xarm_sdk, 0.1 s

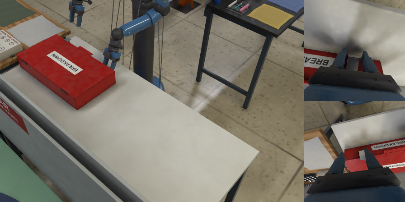R 320 -180 169, 29 1 -96, -1 100 0, 60. L 369 172 24, 43 1 -90, -4 100 0, 48. Base. Camera 1299 1364 1305, -52 -46 -72, -68 73 3
right.set_servo_cartesian([319.8, -179.9, 169.5, 179.8, 17.2, -179.5])
right.set_gripper_position(544)
left.set_servo_cartesian([368.8, 171.8, 23.9, -179.7, 25.6, -177.4])
left.set_gripper_position(438)
base.move(0.0, 0.0, 0.0)

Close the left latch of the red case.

right.set_servo_cartesian([319.9, -180.1, 169.4, 179.8, 17.2, -179.5])
left.set_servo_cartesian([369.8, 172.1, 22.9, -179.7, 25.6, -177.4])
base.move(0.0, 0.1, 0.0)
